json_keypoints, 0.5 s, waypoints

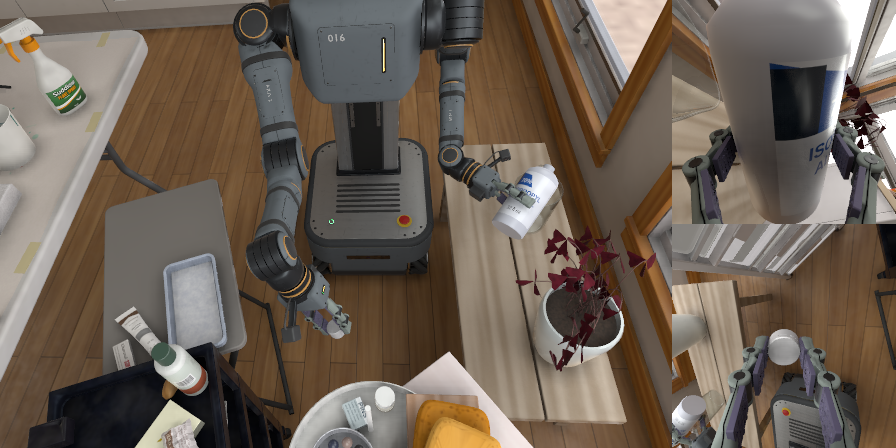R 650 -44 282, 11 35 -93, -8 -93 -36, 32. L 309 397 189, 69 72 -3, 27 -21 94, 79. Camera 999 57 1107, -58 -11 -81, -5 99 -9
{"right": {"points": [636.5, -86.7, 393.2, 652.2, -20.1, 291.3, 648.1, -68.6, 272.3]}, "left": {"points": [226.0, 310.1, 192.7, 322.2, 386.0, 235.6, 295.6, 407.3, 142.1]}}

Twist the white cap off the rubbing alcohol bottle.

{"right": {"points": [637.2, -86.8, 392.7, 652.5, -25.5, 288.6, 649.3, -63.1, 273.9]}, "left": {"points": [227.2, 308.8, 193.7, 319.6, 387.9, 233.1, 301.2, 402.7, 148.4]}}
